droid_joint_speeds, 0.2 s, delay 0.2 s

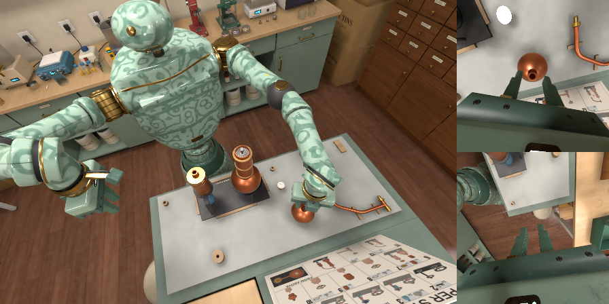R joints 128 52 -94 98 -120 137 -82, 458 -286 345, 0 -1 -100, 98 -21 0, 22. L joints 97 11 -94 34 -120 105 -52, 660 193 122, 0 0 -100, 66 75 0, 42. Torso joints 313. Base. Camera 779 -60 804, -54 16 -83, 47 88 -13

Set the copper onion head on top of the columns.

[0.00, 0.00, 0.00, -0.01, 0.00, 0.00, 0.00, 0.80, -0.01, -0.01, 0.00, -0.01, 0.00, -0.01, 0.01, 0.62, 0.000, 0.000, 0.000, 0.00]
